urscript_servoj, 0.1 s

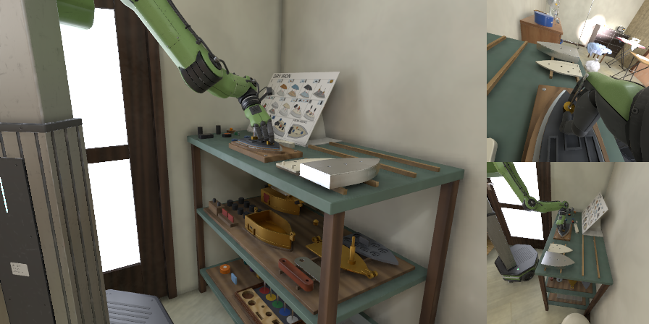R joints 7 33 75 -113 153, 324 -517 836, 5 -29 -95, -94 -33 6, 11, tips 16 28 107, 18 65 108, 7 44 68, -10 40 60. Torso joints 800. Base. Camera -694 -645 1050, 94 20 -26, 21 -98 -1
servoj([0.1246, 0.5801, 1.3023, -1.9691, 2.6643])
rq_move(224)
set_thumb([0.016, 0.028, 0.107])
set_index([0.018, 0.065, 0.108])
set_middle([0.007, 0.044, 0.068])
set_ring([-0.010, 0.040, 0.060])
set_torso([0.800])
set_base([0.000, 0.000, 0.0000])

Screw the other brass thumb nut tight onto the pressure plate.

servoj([0.1277, 0.5795, 1.2963, -1.9668, 2.6640])
rq_move(210)
set_thumb([0.016, 0.024, 0.108])
set_index([0.017, 0.067, 0.108])
set_ring([-0.010, 0.041, 0.059])
set_base([0.000, 0.000, 0.0005])
